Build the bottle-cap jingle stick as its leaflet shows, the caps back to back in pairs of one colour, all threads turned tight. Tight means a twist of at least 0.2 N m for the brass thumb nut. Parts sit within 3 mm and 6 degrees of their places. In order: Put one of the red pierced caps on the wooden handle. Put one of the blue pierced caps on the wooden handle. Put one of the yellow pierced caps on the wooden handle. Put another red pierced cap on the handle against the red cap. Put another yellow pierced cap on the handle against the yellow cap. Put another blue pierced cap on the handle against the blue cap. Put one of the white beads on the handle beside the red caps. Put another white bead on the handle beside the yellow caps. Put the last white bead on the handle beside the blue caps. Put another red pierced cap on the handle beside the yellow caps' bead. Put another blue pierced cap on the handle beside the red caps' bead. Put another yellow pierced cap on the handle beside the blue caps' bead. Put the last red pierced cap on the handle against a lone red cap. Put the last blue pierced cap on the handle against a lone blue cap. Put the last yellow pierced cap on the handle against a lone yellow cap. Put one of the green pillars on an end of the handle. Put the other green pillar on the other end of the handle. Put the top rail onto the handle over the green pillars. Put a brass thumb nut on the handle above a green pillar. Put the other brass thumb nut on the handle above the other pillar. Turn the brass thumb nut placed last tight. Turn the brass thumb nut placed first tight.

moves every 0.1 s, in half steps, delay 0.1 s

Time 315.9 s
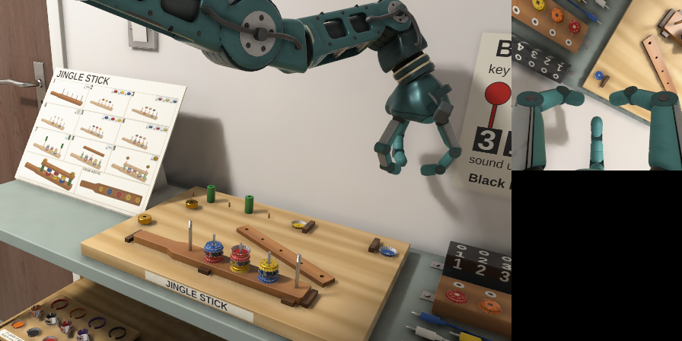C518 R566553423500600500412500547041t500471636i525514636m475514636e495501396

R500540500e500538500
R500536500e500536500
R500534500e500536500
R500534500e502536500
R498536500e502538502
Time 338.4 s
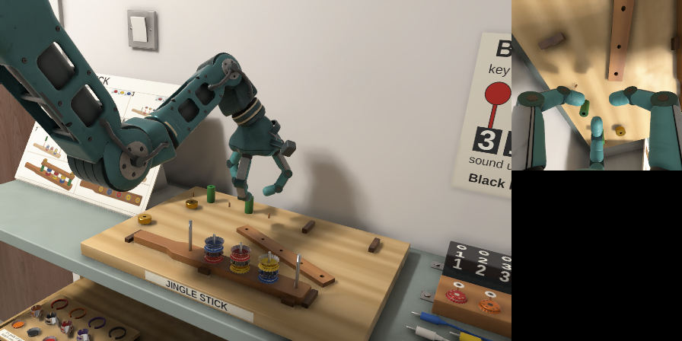C518 R502577454500600499401500483040t500472636i525514636m476514636e453538397

R495510546
R498510522
R498508508
R500504502
hold
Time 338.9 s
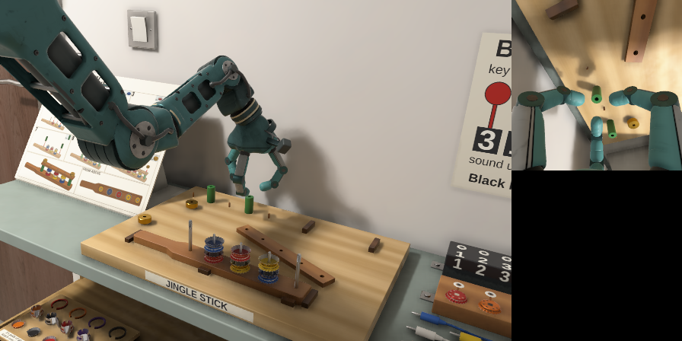C518 R501579461500600500402500482040t500472636i525514636m476514636e453536401

hold
R500510500t500505500i496498500m504498500
R500520500
R500526500i496498500m504498500
R500524500t500500499i499499499m501499499
R500518500t500502499i496498498m504498498
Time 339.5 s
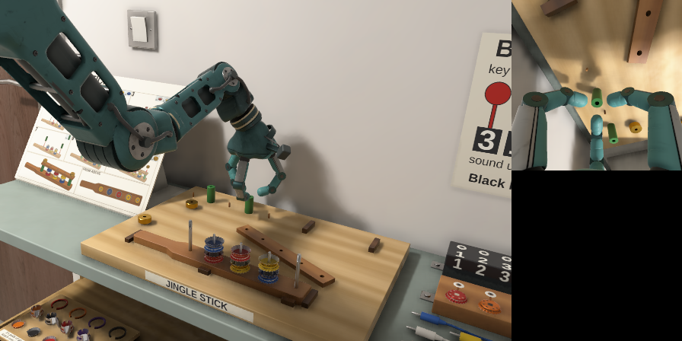C518 R501583461500600500402500482031t500477636i521512636m479512636e453536400

R500510498t500498500i499500500m501500500
R500504500t500500499i497499499m503499499
Rt500500501i500500502m499500502
R500500500t500502500i499499500m501499500
Rt500504499i496498498m504498498
Rt500502500i498499500m502499500
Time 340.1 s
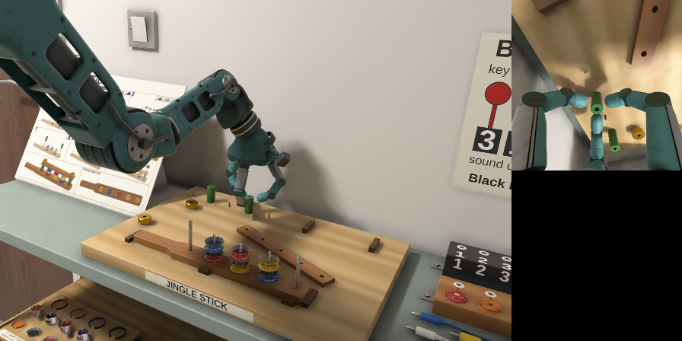C518 R501585461500600500402500482028t500477636i519511636m481511636e453536400

Rt500504501i497498501m503498501
Rt500503501i498499502m502499502
Rt500504501i497498501m503498501
Rt500504500i496498500m504498500
Rt500504500i496497500m505497500
